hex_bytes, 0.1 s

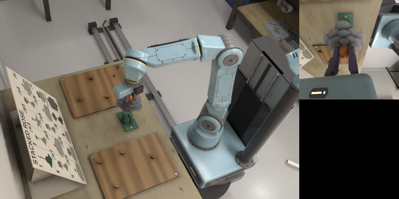R 47 1010 789, 1 100 0, 81 -1 59, 21. Camera 1166, 9 79 61, 99 -11 0

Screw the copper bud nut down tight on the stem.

7FA7FC8018027FE8C5D3A
